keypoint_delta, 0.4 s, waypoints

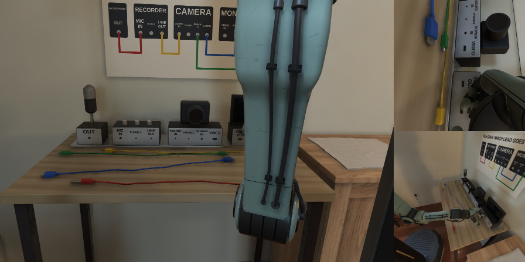R 243 324 930, 46 64 61, -74 -11 66, 18, tips 22 30 129, 23 83 130, 8 52 90, -13 48 79. Base. Camera 1163, 1 30 95, 100 -3 0

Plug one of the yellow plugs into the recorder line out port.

R500507500497499503504500497t500500500i500500501m500500500r500500500
